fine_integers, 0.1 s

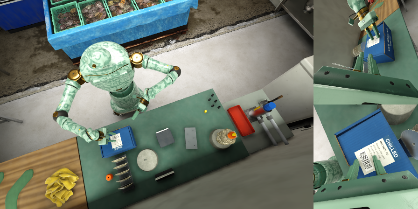R 627 -99 118, 11 48 -87, 97 -22 0, 40. L 557 88 218, 55 -77 -31, -50 -1 -86, 13. Base. Camera 876 187 1225, -34 8 -94, 31 95 -3
62711,-9940,11833,-21626,-17224,-5704,4047,55671,8819,21754,-12286,21330,-17708,1324,0,0,0

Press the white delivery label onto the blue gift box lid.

62742,-10070,12865,-21630,-17198,-5595,4026,55744,8823,21689,-12291,21334,-17705,5324,6,-2,-3
